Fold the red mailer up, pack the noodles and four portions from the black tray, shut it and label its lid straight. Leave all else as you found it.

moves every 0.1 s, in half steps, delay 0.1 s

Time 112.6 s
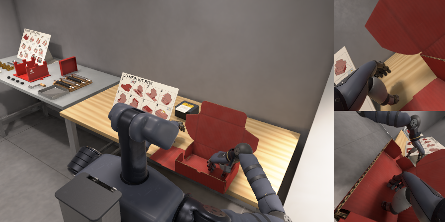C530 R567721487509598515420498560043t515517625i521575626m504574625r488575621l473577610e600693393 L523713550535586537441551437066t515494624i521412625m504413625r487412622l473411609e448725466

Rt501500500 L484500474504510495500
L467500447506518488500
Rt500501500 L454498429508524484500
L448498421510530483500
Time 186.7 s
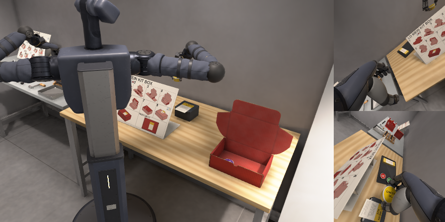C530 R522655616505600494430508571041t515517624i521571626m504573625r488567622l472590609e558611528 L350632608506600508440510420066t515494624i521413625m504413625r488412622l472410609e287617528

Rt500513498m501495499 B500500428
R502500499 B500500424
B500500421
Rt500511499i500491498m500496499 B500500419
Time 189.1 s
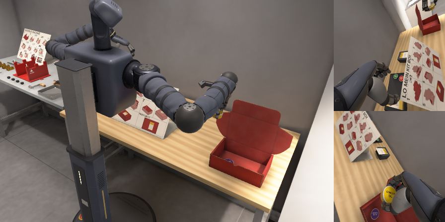C530 R563656516499600492505508600041t515516625i521571625m504573625r488567622l472590609e523611429 L441632637510600501401510490066t515494624i521413625m504413625r488412622l472410609e339617629

Ri500493499
hold
R507508495500502500500
R525530484500508500500
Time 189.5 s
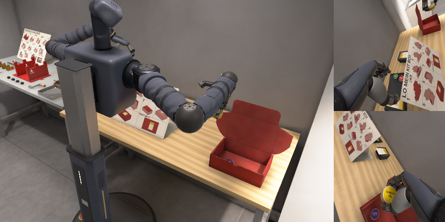C530 R563656516499600492504508600041t515516625i521571626m504573625r488567622l472590609e523611429 L441632637510600501401510490066t515494624i521413625m504413625r488412622l472410609e339617629

R543552471500514500500
R555566462500518500500
R559574459498520500500t501512498i499491498m500496499
R561576459498520500500t501514498i499490498m500495499e509508506
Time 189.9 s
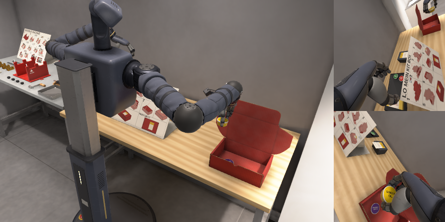C530 R571665510498600492514508599041t515516625i521571626m505573625r488567622l472590609e522611428 L441632637510600501401510490066t515494624i521413625m504413625r488412622l472410609e339617629

R561576459500520498500e509514506
R562576457500522498500e515510509
R559576459498520498500e522512514
R554582464498518498500
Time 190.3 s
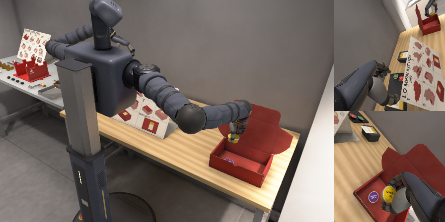C530 R585682501497600492529508595041t515517624i521571626m504573625r488567622l472590609e525612430 L441632637510600501401510490066t515494624i521413625m504413625r488412622l472410609e340617629

R543588473500514498500
R523598483500508500500
R509600495
R502594500
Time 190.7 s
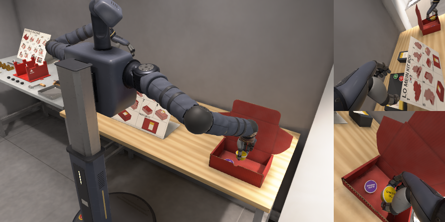C530 R593702495496600492539509592041t515517624i521571626m504573625r488567622l472590609e532616434 L441632637510600501401510490066t515494624i521413625m504413625r488412622l472410609e339617629

R500578502
R500552502
R500528502e514502512
R498512500t501512498i500491498
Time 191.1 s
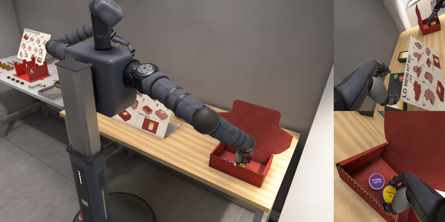C530 R594719495496600492539509592041t515517624i521571626m504573625r488567622l472590609e538620440 L441632637510600501401510490066t515494624i521413625m504413625r488412622l472410609e339617629

Rt500509499i500492498m500496499
hold
hold
R502500502t500506499i500496499m500498499
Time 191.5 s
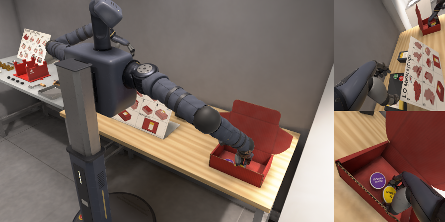C530 R594720495496600492539509592041t515516624i521571625m504573625r488567622l472590609e539620441 L441632637510600501401510490066t515494624i521413625m504413625r488412622l472410609e340618629

R501500504t500501500i500499500m500499500
R503500505t500499500i500502500m500502500r500501500l500501500e509492508
R503500505t500498500i500503500m500503500r500503500l500503499e509490508
R503500505t500497500i500504500m500504500r500505500l500504499e509492508
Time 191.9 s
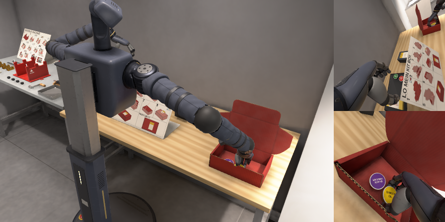C530 R594720496496600492539509592044t515514624i521572626m504574625r488567622l472590609e540619442 L441631637510600501401510490066t515494624i521413625m504413625r488412622l472410609e340617629

R503494505t500495500i500508500m500507500r500509500l500506498
R501470504t500490500i500514500m500511500r500515500l500508496
R500442502t500492500i500511500r500514500l500506497
R498418500t500496500m500506500r500511500l500501499
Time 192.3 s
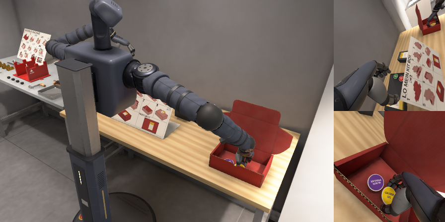C530 R595718497496600492539509592058t515509625i521581626m504582625r488577622l472596607e541617442 L441632637509600501401510490066t515494624i521413625m504413625r488412622l472410609e339617629

R494404501t500501500l500496502
R485402508500496500500l500494503
R473408516500492500500l501493503
R459416526500490500500l500495502
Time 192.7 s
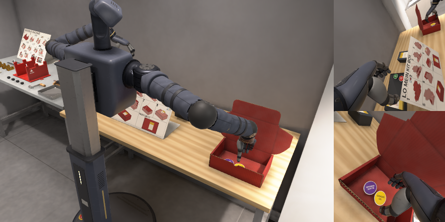C530 R593698497497600492538508592067t515506624i521587626m504587625r488588622l472595607e533611435 L441632637510600501401510490066t515494624i521413625m504413625r488412622l472410609e339617629

R448422532502488500500l500497501
R444424535502486502500e470494483
R442426535502484502500
R442426535500484500500
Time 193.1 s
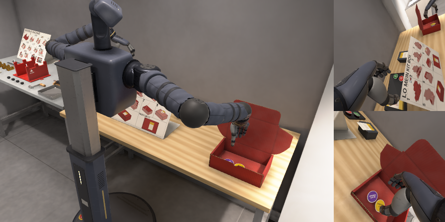C530 R583681504498600492529508595066t515506624i521587625m504587625r488588622l473590609e526608430 L441632637509600501401510490066t515494624i521413625m504413625r488412622l472410609e340617629

R442428535500484500500
R444430535502484502500
R446432534502486502500
R455444527502488502500e498504500
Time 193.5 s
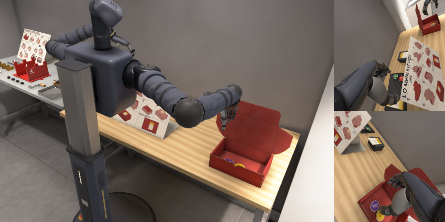C530 R570665511499600493518507598066t515506624i521587625m504587625r488588622l473590609e522606428 L441632637510600501401510490066t515494624i521413625m504413625r488412622l472410609e340617629

R467458519500492502500e498506498
R482476511
hold
R500500500502498500500
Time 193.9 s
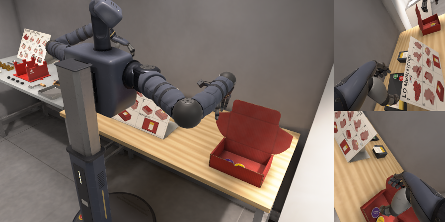C530 R563655515499600492512508599066t515506624i521587625m504587625r488588622l473590609e521606428 L441632637509600501401510490066t515494624i521413625m504413625r488412622l472410609e340618629

hold
R500500500500500500500
R500500500
hold
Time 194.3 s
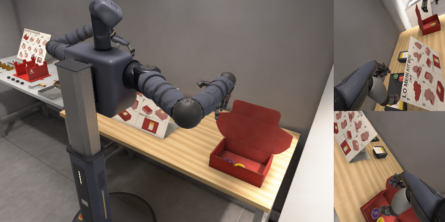C530 R563655515499600493511507599066t515506624i521587625m504587625r488588622l473590609e521606428 L441631637510600501401510490066t515494624i521413625m504413625r488412622l472410609e340618629

hold
B500500505
B500500514
B500500524
R500500502 L498500502 B500500533
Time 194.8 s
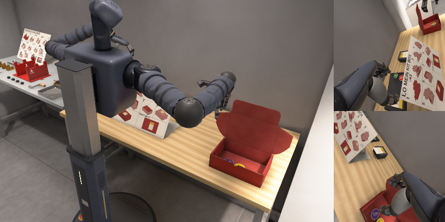C530 R563656518499600493509507599066t515506624i521587625m504587625r488588622l473590609e523606429 L439632637509600501401510488066t515494624i521413625m504413625r488412622l472410609e338618628

R499500504 B500500542
B500500551
L498500499 B500500559
B500500565
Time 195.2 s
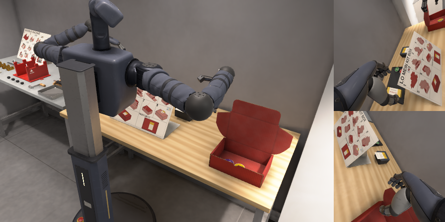C530 R562656534500600493497507600066t515506624i521587625m504587625r488588622l473590609e533606442 L424632637509600502403510477066t515494624i521413625m504413625r488412622l472410609e325618616

B500500570
L497500501 B500500574
R499500502 B500500578
L498500499 B500500580
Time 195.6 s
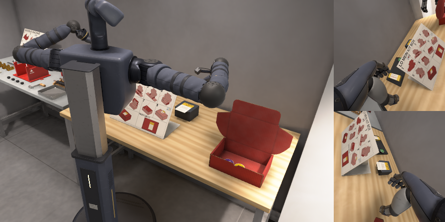C530 R556656562501600493477507597066t515506624i521587625m504587625r488588622l473590609e547606465 L400632634509600504410510457066t515494624i521413625m504413625r488412622l472410609e307618592

B500500581
B500500581
B500500580
B500500577
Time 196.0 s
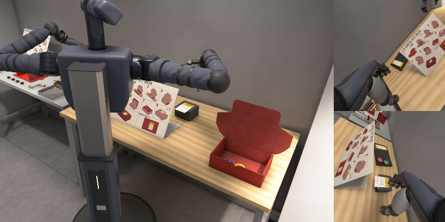C530 R541656592503600494454507588066t515506624i521587625m504587625r488588622l473590609e556606496 L372632624507600506423510437066t515494624i521413625m504413625r488412622l472410609e293618560

B500500573
B500500568
B500500562
B500500555
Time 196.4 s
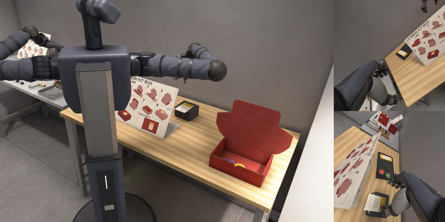C530 R522656615505600494435507576066t515506624i521587625m504587625r488588622l473590609e558606525 L351632609506600508439510421066t515494624i521413625m504413625r488412622l472410609e287618529

R502500499 B500500547
L501500502 B500500538
R502500499 B500500529
R502500499 L503500501 B500500520
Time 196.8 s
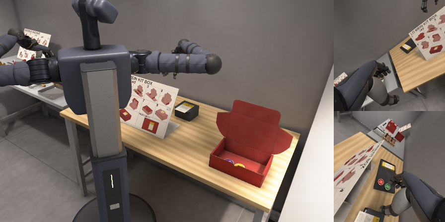C530 R507656628505600495425507566066t515506624i521587625m504587625r488588622l473590609e556606544 L338632596505600509451510413066t515494624i521413625m504413625r488412622l472410609e287618509

B500500510
R504500498 L503498501
hold
hold
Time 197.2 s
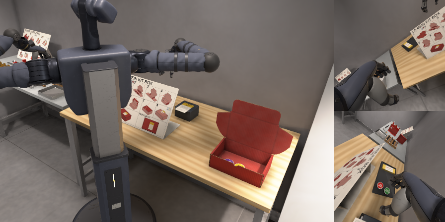C530 R504656631506600495423507563066t515506624i521587625m504587625r488588622l473590609e555606548 L336632593504600509455510411066t515494624i521413625m504413625r488412622l472410609e288618504

hold
R497498503500498500500
R484488522500488500500
R466478543501478502500
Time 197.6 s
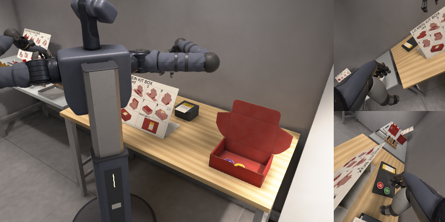C530 R503655631506600495422507562066t515506624i521587625m504587625r488588622l473590609e555606549 L336631593504600509455510411066t515494624i521413625m504413625r488412622l472410609e288618504

R453470562501470502500
R448468571501466502500
R446470571501466502500
R448482566501466502500
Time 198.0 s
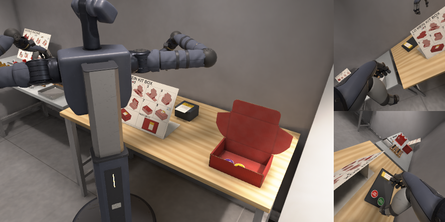C530 R493649645505600497410506542066t515506624i521587625m504587625r488588622l473590609e555607568 L336631594504600509455510411066t515494624i521413625m504413625r488412622l472410609e288618504

R458520553501472502500
R471562539503480501500
R485588520503490501500
R496598506
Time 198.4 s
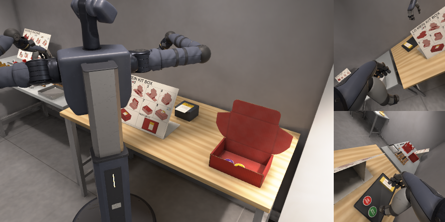C530 R485656655504600499403505525066t515506624i521587625m504588625r488588622l473590609e550608586 L336632593504600509455510411066t515494624i521413625m504413625r488412622l472410609e288618504

R502602499
R501602497
R499602498
R500602500
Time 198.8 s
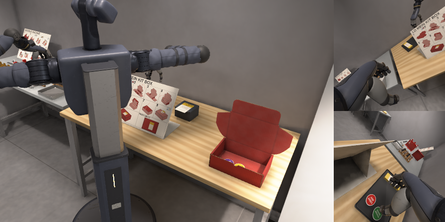C530 R485678655504600499403504524066t515506624i521587625m504587625r488588622l473590609e549609589 L336631593504600509455510411066t515494624i521413625m504413625r488412622l472410609e288618504

R500600500
R500594500
R502578499
R502558499
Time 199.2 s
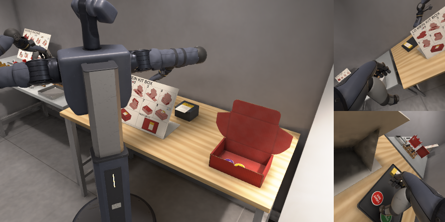C530 R485699656504600499403504524066t515506624i521587625m504587625r488588622l473590609e546612595 L336631593504600509455510411066t515494624i521413625m504413625r488412622l472410609e288618504

R500530500
R499510498
hold
hold
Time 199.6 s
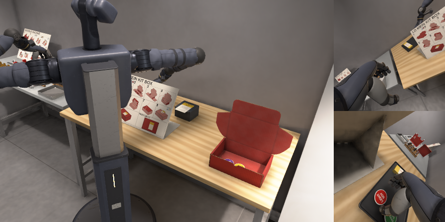C530 R485705656504600499403504525066t515506624i521587625m504587625r488588622l473590609e545615598 L336631593504600509455510411066t515494624i521413625m504413625r488412622l472410609e288618504

R500518500t500504500i500496500m500496500r500497500l500495500
R500538500i500495500m500495500r500496500l500494500
R501548497t500504500m500495500r500496500l500495500
R502548499t500504500i500495500m500495500r500495500l500495500e487510521
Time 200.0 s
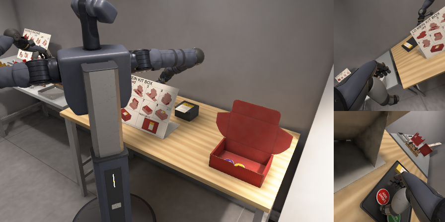C530 R485711655504600499403504525059t515509624i521583625m504584625r488585622l473584609e544616599 L336631593504600509455510411066t515494624i521413625m504413625r488412622l472410609e288618504

R501546497t500504500i500495500m500495500r500495500l500494500
R500538500t500504500i500495500m500495500r500495500
R501526497t500504500i500495500m500495500r500495500l500495500
Rt500504500i500495500m500495500r500495499l500495500
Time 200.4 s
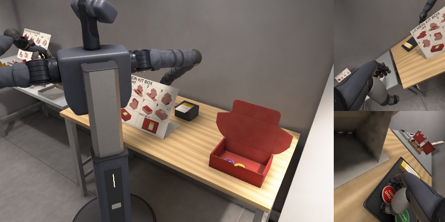C530 R485720655504600499403504524049t515514625i521577626m504578625r488579622l473578609e541619603 L336631593504600509455510411066t515494624i521413625m504413625r488412622l472410609e288618504

Rt500504500i500495500m500495500r500494499l500495500
Rt500499500i500495500m500499500r500495500l500495500
Ri500494500m500501500r500495500l500495500
Rt500505499i500498499m500499499r500495500l500498500
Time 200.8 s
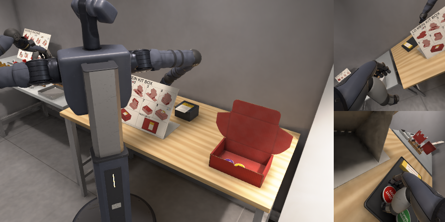C530 R485720655504600499403504525044t515514625i521572626m504575626r488572622l472572609e541619603 L336631593504600509455510411066t515494624i521413625m504413625r488412622l472410609e288618504

Rt501513498i500497499m500497499
R500494500t501518497i500495498m500495499
R500466500t501515498i499493499
R500434500i499491498m500494499r500499500l500499500
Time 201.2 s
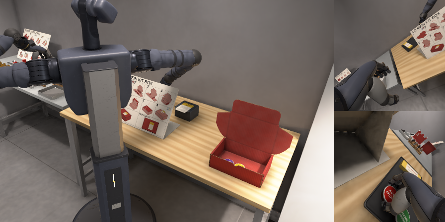C530 R485719655504600499403504525041t515518624i521573625m504575625r488568621l472570609e541619603 L336631593504600509455510411066t515494624i521413625m504413625r488412622l472410609e288618504

R499410498
R499398498
R500394500
R500394500
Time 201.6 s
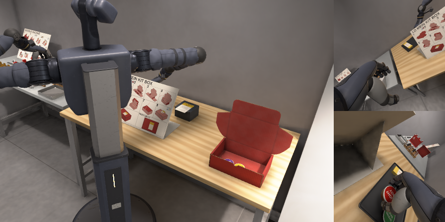C530 R485699655504600500403504525041t515518624i521572625m504574625r488568621l472569609e546613596 L336631593504600509455510411066t515494624i521413625m504413625r488412622l472410609e288618504

R500394500
R500394500
R500392500
R500392500
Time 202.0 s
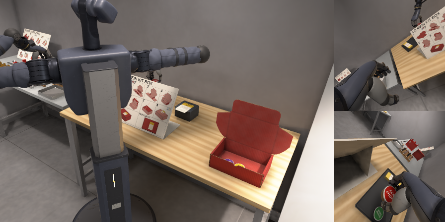C530 R485676655504600500403504525041t515518624i521572625m504574625r488568621l472569609e549609589 L336631593504600509455510411066t515494624i521413625m504413625r488412622l472410609e288618504

R500394500
R501396497
R511404486497504499500
R525420472497512499500e512502468
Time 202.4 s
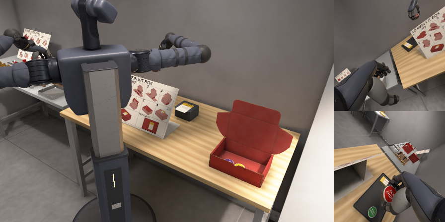C530 R486653655504600500403504525041t515518624i521572625m504574625r488568621l472569609e550608586 L336631593504600509455510411066t515494624i521413625m504413625r488412622l472410609e288618504

R544464450498520501500e522504430
R562506432500526500500e526502395
R571526421499530498500e519496378
R569530422497532499500e511500375
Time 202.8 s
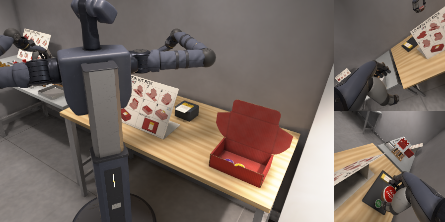C530 R496647643505600498409505540041t515518624i521572625m504574625r488568621l472569609e554608572 L336631594504600509455510411066t515494624i521413625m504413625r488412622l472410609e288618505

R566530426497530499500t499514498i500492499
R561526430497528499500
R553522440499524498500
R541518454499518498500
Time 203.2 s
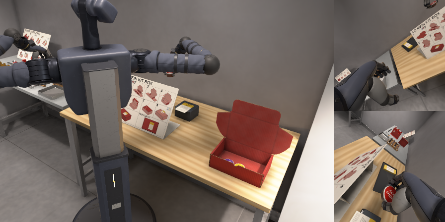C530 R510654627505600496420506560041t514518624i521572625m504574625r488568621l472569609e555608545 L336631593504600509455510411066t515494624i521413625m504413625r488412622l472410609e288618504

R522510475
R508502492
R501500502
R501500502
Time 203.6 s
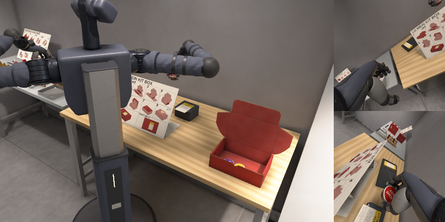C530 R514655622505600496423507564041t514518624i521572626m504574625r488568621l472569609e552608535 L336631593504600509455510411066t515494624i521413625m504413625r488412622l472410609e288618504

R500500500500502500500
Rt502514498m501494498r500498500 B500500495
B500500486
B500500474
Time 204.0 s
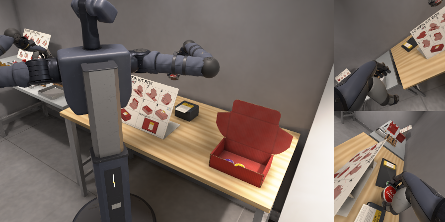C530 R515655621505600495425507565041t515518624i521572626m504574625r488567622l472569609e553607535 L336631594504600509454510412066t515494624i521413625m504413625r488412622l472410609e288618505

R502500499 B500500464
R504500498 L503500501 B500500455
L503500501 B500500447
B500500439
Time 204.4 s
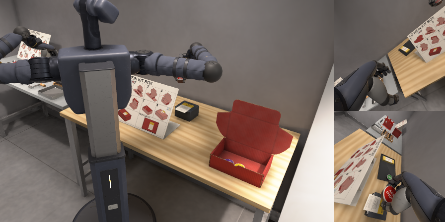C530 R527655611504600495433507574041t515517624i521572626m504574625r488567622l472569609e553607522 L346632604505600508444510418066t515494624i521413625m504413625r488412622l472410609e287618519

B500500432
R502500499 B500500427
B500500424
B500500421
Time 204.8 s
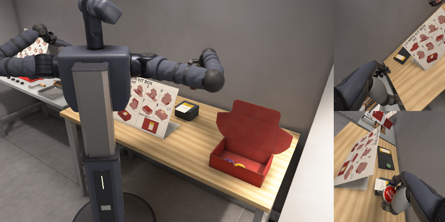C530 R544655588503600494449507586041t515517624i521572626m504574625r488567622l472569609e551607497 L366632620507600507428510431066t515494624i521413625m504413625r488412622l472410609e290618547

B500500420
B500500420
L500500500 B500500422
B500500425
